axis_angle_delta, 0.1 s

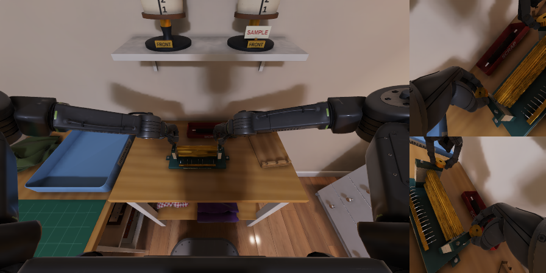R 518 -65 116, 0 0 -100, 88 47 0, 17, tips 6 24 103, 21 52 105, 7 56 105, -8 35 48, -18 34 43. L 519 140 117, 1 0 -100, -98 20 0, 17, tips 18 -23 104, 20 -55 106, 5 -52 105, -8 -34 48, -18 -34 44. Base. Head 0 49. Camera 133 1 587, 66 0 -75, 0 -100 0

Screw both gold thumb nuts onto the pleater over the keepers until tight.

right position: 0.1 -0.1 0.1; rotation: -0.49 0.14 -0.86 0.3; gripper: 0.2; thumb: 1.4 2.6 -1.0; index: -0.3 -1.2 -0.4; middle: -0.3 -1.7 -0.7; ring: 0.0 0.0 0.0; little: 0.0 0.1 0.0
left position: 0.0 -0.1 0.0; rotation: -0.86 0.20 -0.47 0.5; gripper: 0.3; thumb: -0.5 -2.7 -1.1; index: -0.2 1.7 -0.6; middle: 0.0 1.2 -0.5; ring: 0.0 -0.1 -0.1; little: 0.0 -0.1 -0.1
base: 0.0 0.0 0.0
head: 0.1 0.0
